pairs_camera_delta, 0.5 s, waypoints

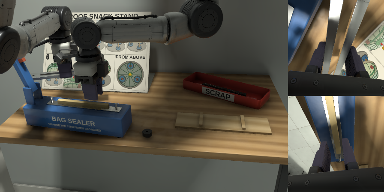R -144 -10 846, 4 89 45, 24 -45 86, 26. L -257 -82 979, 4 89 45, -17 -44 88, 41. Base. Camera 488, -5 -89 -45

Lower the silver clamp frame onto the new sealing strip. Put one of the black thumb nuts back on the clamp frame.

R: position x=+127 y=+25 z=-40 rotation rx=-0.8 ry=-14.9 rz=-7.7 grip=+22 | L: position x=+0 y=+0 z=+0 grip=-8
